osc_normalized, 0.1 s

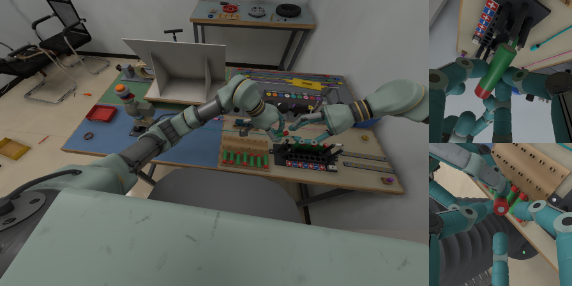R 426 -233 202, -1 71 -71, 1 -71 -71, 33, tips 0 -24 146, 21 12 147, -21 12 147. L 438 -187 169, 0 -70 -71, 49 62 -61, 10, tips 0 11 144, 20 -11 146, -6 0 144. Base. Camera 93 7 615, 51 8 -86, 14 -99 0

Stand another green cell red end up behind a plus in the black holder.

[0.001, 0.010, -0.007, 0.000, 0.000, 0.000, 0.54, 0.000, 0.000, 0.000, 0.000, 0.000, 0.000, 0.000, 0.000, 0.000, 0.000, 0.000, 0.000, 0.000, 0.000, 0.000, 1.00, 0.000, 0.000, 0.000, 0.000, 0.000, 0.000, 0.000, 0.000, 0.000, 0.000, 0.000, 0.000]
